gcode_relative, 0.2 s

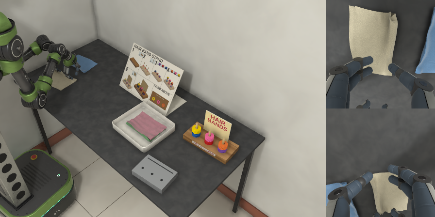R 510 -56 876, -2 0 -100, -100 5 2, 29, tips 0 -24 146, 12 22 147, -12 22 147. L 515 67 876, -2 0 -100, 100 -3 -2, 29, tips 0 24 146, 12 -23 147, -12 -23 147. Base. Camera -522 -1558 2214, 58 44 -69, 60 -80 0

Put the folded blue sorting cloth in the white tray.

T1 G91 G1 X20.7 Y15.3 Z-4.1 A-0.1 B-0.6 C0.6 S29.4
T2 G91 G1 X19.3 Y15.7 Z-4.7 A0.3 B-0.3 C1.3 S29.2
